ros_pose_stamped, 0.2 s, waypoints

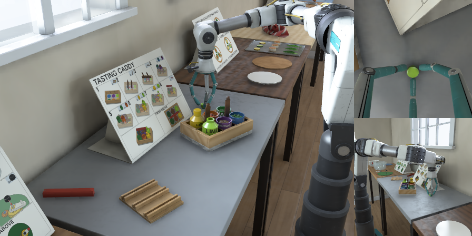R 448 -424 23, 0 0 -100, 28 -96 0, 33, tips 0 -23 199, 20 12 200, -20 12 200. Base. Camera 321 1087 693, 14 -89 -44, -99 -16 0
pose: {position: {x: 0.4484, y: -0.4240, z: 0.0225}, orientation: {x: 0.990, y: 0.142, z: -0.001, w: 0.002}}
gripper: {position: 0.0327}
thumb: {thumb_x: 0.0000, thumb_y: -0.0226, thumb_z: 0.1994}
index: {index_x: 0.0196, index_y: 0.0116, index_z: 0.1997}
middle: {middle_x: -0.0198, middle_y: 0.0115, middle_z: 0.1996}
base: {forward: 0.0000, left: 0.0000, turn_left: 0.000}

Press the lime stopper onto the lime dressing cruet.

pose: {position: {x: 0.4481, y: -0.4243, z: 0.0170}, orientation: {x: 0.990, y: 0.142, z: 0.000, w: 0.002}}
gripper: {position: 0.0215}
thumb: {thumb_x: 0.0000, thumb_y: -0.0191, thumb_z: 0.1989}
index: {index_x: 0.0151, index_y: 0.0086, index_z: 0.1987}
middle: {middle_x: -0.0153, middle_y: 0.0085, middle_z: 0.1986}
base: {forward: 0.0000, left: 0.0001, turn_left: 0.000}
